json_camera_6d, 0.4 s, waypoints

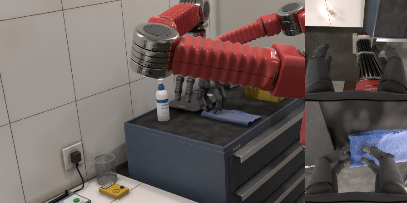R 238 26 1766, 13 96 27, 69 11 -71, 30, tips 18 -23 147, 18 22 146, -18 22 146, -18 -22 146. L 134 -32 1312, 8 95 31, 65 -29 70, 126, tips 18 74 147, 18 -74 147, -18 -74 147, -18 74 147. Camera 629, -8 -95 -32
{"right": {"position": [0.238, 0.026, 1.766], "rotation": [0.710, -0.275, 0.648, 0.693, 0.109, -0.712], "gripper": 0.030, "thumb": [0.018, -0.023, 0.147], "index": [0.018, 0.022, 0.146], "middle": [-0.018, 0.022, 0.146], "ring": [-0.018, -0.022, 0.146]}, "left": {"position": [0.134, -0.032, 1.312], "rotation": [-0.752, -0.148, 0.643, 0.654, -0.290, 0.698], "gripper": 0.126, "thumb": [0.018, 0.074, 0.147], "index": [0.018, -0.074, 0.147], "middle": [-0.018, -0.074, 0.147], "ring": [-0.018, 0.074, 0.147]}}

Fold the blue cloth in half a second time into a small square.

{"right": {"position": [0.239, 0.040, 1.771], "rotation": [0.710, -0.275, 0.649, 0.694, 0.115, -0.711], "gripper": 0.032, "thumb": [0.018, -0.024, 0.147], "index": [0.018, 0.024, 0.147], "middle": [-0.018, 0.024, 0.147], "ring": [-0.018, -0.024, 0.147]}, "left": {"position": [0.134, -0.032, 1.312], "rotation": [-0.752, -0.148, 0.643, 0.654, -0.291, 0.698], "gripper": 0.126, "thumb": [0.018, 0.074, 0.147], "index": [0.018, -0.074, 0.147], "middle": [-0.018, -0.074, 0.147], "ring": [-0.018, 0.074, 0.147]}}
